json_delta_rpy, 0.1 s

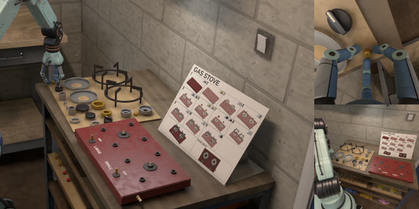R 371 348 26, 0 0 -100, -48 88 0, 29, tips 0 -23 147, 19 11 147, -19 11 147. Base. Camera -149 -1677 988, 42 79 -46, 90 -44 7

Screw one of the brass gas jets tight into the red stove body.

{"arm": {"grip": 0.13, "thumb": {"thumb_x": 0.0, "thumb_y": 3.1, "thumb_z": 0.0}, "index": {"index_x": -2.6, "index_y": -1.6, "index_z": 0.0}, "middle": {"middle_x": 2.6, "middle_y": -1.6, "middle_z": -0.1}}}
